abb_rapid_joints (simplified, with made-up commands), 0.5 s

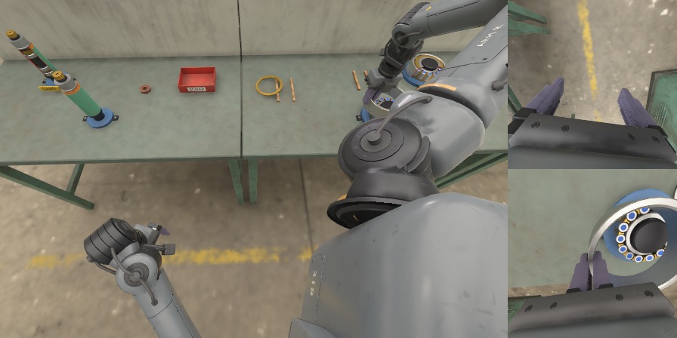R joints 51 132 -110 89 -39 27 -57, -68 -745 122, 2 1 -100, -93 -37 -2, 10. L joints 22 -10 -36 91 12 -115 26, 462 -34 85, 0 0 -100, 0 100 0, 94. Torso joints 443. Base. Head -73 64. Camera 178 -58 735, 12 -42 -90, -96 -29 0
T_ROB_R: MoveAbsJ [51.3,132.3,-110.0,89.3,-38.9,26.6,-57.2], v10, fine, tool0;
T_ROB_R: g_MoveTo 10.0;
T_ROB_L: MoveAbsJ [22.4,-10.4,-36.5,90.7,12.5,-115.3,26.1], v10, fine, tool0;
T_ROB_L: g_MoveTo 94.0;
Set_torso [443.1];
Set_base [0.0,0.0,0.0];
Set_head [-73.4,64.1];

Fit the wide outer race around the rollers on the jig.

T_ROB_R: MoveAbsJ [52.7,130.7,-115.3,82.8,-37.2,28.4,-60.6], v100, fine, tool0;
T_ROB_R: g_MoveTo 0.0;
T_ROB_L: MoveAbsJ [22.3,-10.6,-36.6,90.4,12.5,-115.0,26.2], v10, fine, tool0;
Set_torso [444.7];
